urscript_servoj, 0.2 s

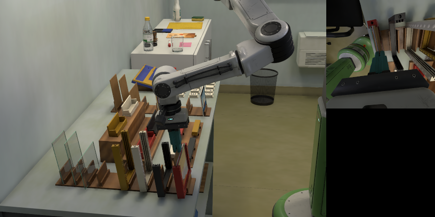R joints -123 73 116 107 -64 -79 95, 445 323 140, -14 -1 -99, 99 5 -14, 2. Torso joints 557. Base. Camera 187 1586 778, 21 -91 -37, -98 -22 -3
servoj([-2.1439, 1.2747, 2.0301, 1.8607, -1.1197, -1.3819, 1.6591])
rq_move(249)
set_torso([0.557])
set_base([0.000, 0.000, 0.0000])

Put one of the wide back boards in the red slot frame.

servoj([-2.1447, 1.2666, 2.0393, 1.8497, -1.1100, -1.3717, 1.6642])
rq_move(246)
set_base([0.000, 0.000, -0.0001])
